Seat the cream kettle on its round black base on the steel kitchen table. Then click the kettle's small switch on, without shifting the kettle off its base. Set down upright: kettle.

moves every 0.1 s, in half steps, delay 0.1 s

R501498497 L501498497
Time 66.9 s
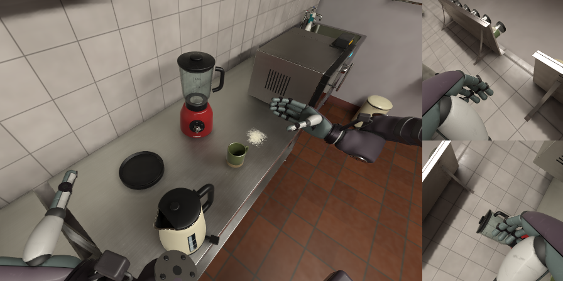C547 R560595365401488493493505600114t515476637i521609641m504609641r487610636l472611618e646550277 L437565284451491586583525550114t515524637i521391641m504391641r487390636l472389618e523548174

Rt508505502i500504499m500501500
Rt538528503i502518494m500509500r500505499l500501500
Rt566565490i503529487m500533495r498518496l497506496
Rt561597466i505540475m500541490r497534489l494513491
Rt517607447i504526482m500546478r496537483l489521483
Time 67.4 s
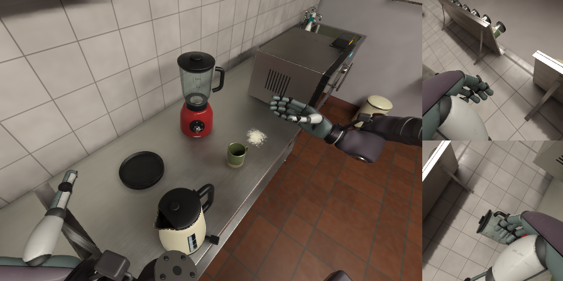C547 R560595365401488493492505600107t555503640i523627635m504623641r487617635l471611618e646550277 L437565284451491587583525550114t515524637i521391641m504391641r487390636l472389618e523548174

Rt482579456m500525484r496527484l489521481
Ri501508492m500514489r498514489l494510490
Rt490513491i500502498m500504496r499508493
Rt495503499i498479511m501489508r500498501l499502498
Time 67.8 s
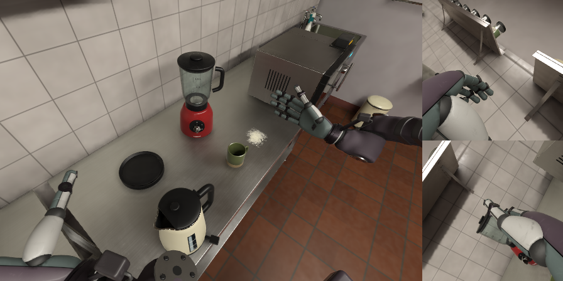C547 R560595365401488493492505600033t570613586i527654615m504666620r482656616l460631603e646550277 L437565284451491587583525550114t515524637i521391641m504391641r487390636l472389618e523548174

Rt501498502i496446516m501455520r502472515l501491505
Rt506494504i496434504m501429512r504440516l505466510
Rt505495504i498451492m500436497r504438504l508446503
Rt505496502i499476491m500463489r503455493l506454494
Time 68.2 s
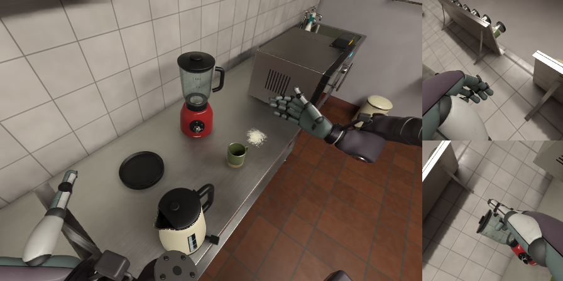C547 R560595365401488493492505600000t568613586i523604629m505622638r485627630l462616612e646550277 L437565284451491587583525550114t515524637i521391641m504391641r487390636l472389618e523548174

Rt499499501m500487494r501478493
Rt500499501i500498499m500495498r500489496
Rm500498499r500495497l501496497
R492506492502498499500
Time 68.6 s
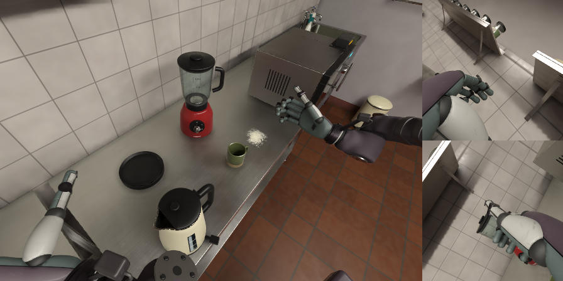C547 R560595365401488493492505600000t571610589i522580619m505585628r487580623l468570606e646550277 L437565284451491587583525550114t515524637i521391641m504391641r487390636l472389618e523548174

R479518485503492497500
R459538474503486492500
R440556464506480489500
R425570455507476486500
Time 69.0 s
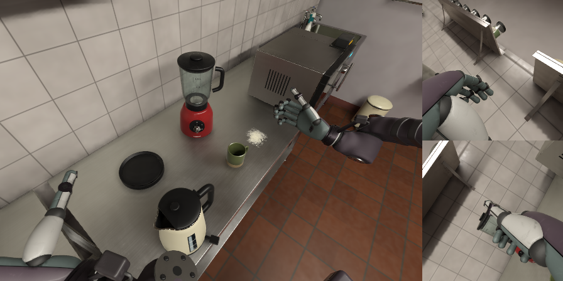C547 R557597363401490490489504599000t572609589i522580619m505584627r487578621l469568603e645551279 L437565284451491587583525550114t515524637i521391641m504391641r487390636l472389618e523548174

R417578450509474485500
R411582446508472484500
R410584444508472484500
R410586444507472484500
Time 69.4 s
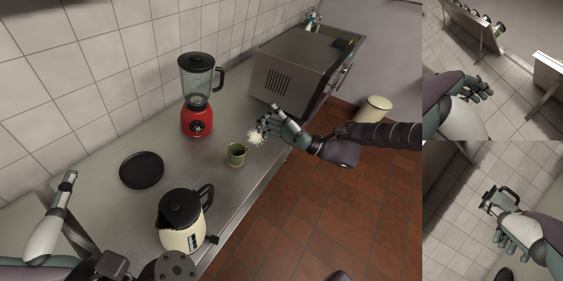C547 R545609356403498476476501597000t572609589i522580619m505584627r487578621l469568603e642553288 L437565284451491587583525550114t515524637i521391641m504391641r487390636l472389618e523548174

R410586444507474486500
R411588446507474486500
R410586444507476486500
R413584447507476486500
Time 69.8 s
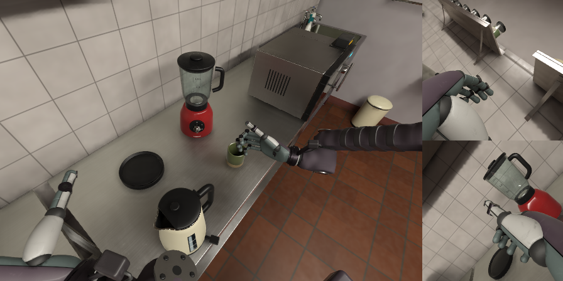C547 R531623347408507462462500593000t572609589i522580619m505584627r487578621l469568603e636558299 L437565284451491587583525550114t515524637i521391641m504391641r487390636l472389618e523548174

R418582447507478486500
R430570455506482489500
R444554465505486491500
R464534476
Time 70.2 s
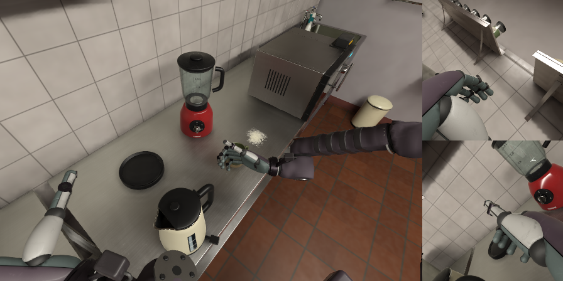C547 R518637338414515452451500587000t572609589i522580619m505584627r487578621l469568603e628565309 L436565284451491586583525550114t515524637i521391641m504391641r487390636l472389618e523548174

R481518486
R492506492502498499500
hold
R501500497
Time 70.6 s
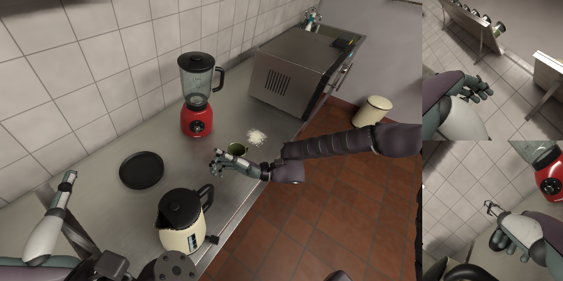C547 R513641335416517449448500585000t572609589i522580619m505584627r487578621l469568603e624567312 L436565284451491587583525550114t515524637i521391641m504391641r487390636l472389618e523548174

hold
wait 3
R503496497
hold
hold
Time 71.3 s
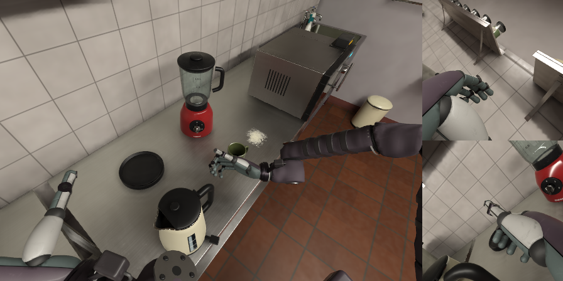C547 R513642335416517448448500585000t572609589i522580619m505584627r487578621l469568603e624567312 L436565284451491587583525550114t515524637i521391641m504391641r487390636l472389618e523548174

hold
R498500496
R484504487496500506500
R467508472494500511500
R449514460490500517500
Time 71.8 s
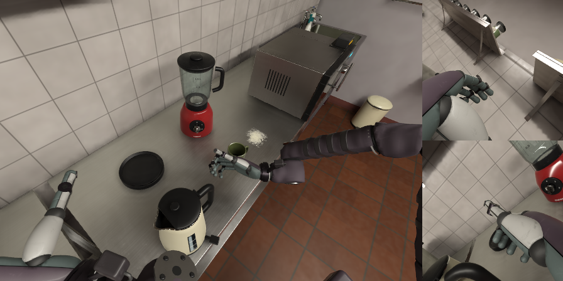C547 R513641335416517449448500585000t572609589i522580619m505584627r487578621l469568603e624568312 L436565284451491587583525550114t515524637i521391641m504391641r487390636l472389618e523548174

R442516453489500520500
R445516451488500518500
R456512451491500515500
R472508453494500511500
